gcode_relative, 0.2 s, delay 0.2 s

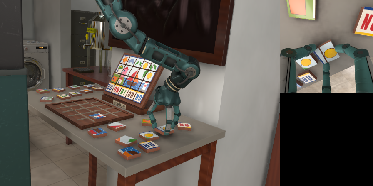R 397 -157 828, 0 0 -100, 56 -83 0, 55, tips 0 -37 152, 29 16 151, -32 18 152. Base. Camera -206 -912 1195, 52 82 -24, 85 -52 6

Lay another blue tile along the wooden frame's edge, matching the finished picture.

G91 G1 X6.0 Y8.5 Z10.2 A-2.9 B-4.2 C4.0 S39.8
